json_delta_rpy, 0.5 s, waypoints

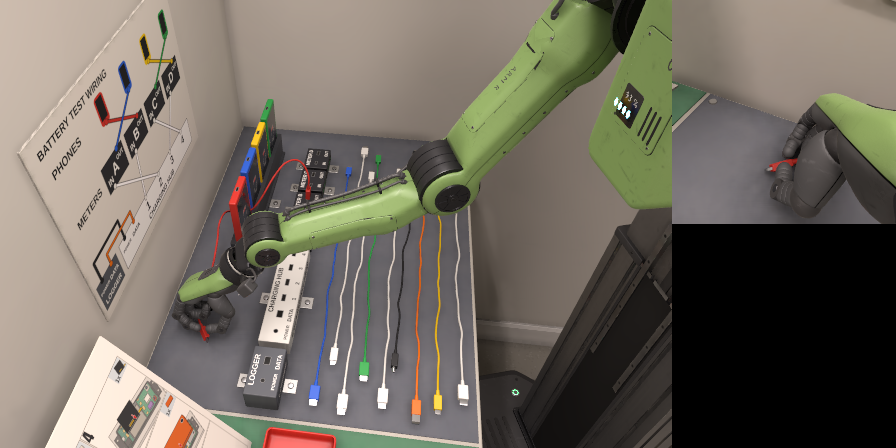R 653 -138 6, 11 29 -95, 93 -37 0, 1, tips 18 35 105, 18 58 107, 6 44 70, -10 40 62. Base. Camera 526 412 824, -13 -68 -73, -98 18 0

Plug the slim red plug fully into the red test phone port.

{"arm": {"position": {"x": -2.6, "y": -10.3, "z": 8.9}, "rotation": {"roll": -0.5, "pitch": 0.1, "yaw": -0.5}, "grip": 0.07, "thumb": {"thumb_x": 0.0, "thumb_y": -3.6, "thumb_z": 0.9}, "index": {"index_x": -1.1, "index_y": 5.1, "index_z": 0.0}, "middle": {"middle_x": 0.0, "middle_y": 0.0, "middle_z": 3.3}, "ring": {"ring_x": 0.0, "ring_y": 0.0, "ring_z": 3.3}}, "base": {"forward": 0.2, "left": 0.0, "turn_left": 0.0}}
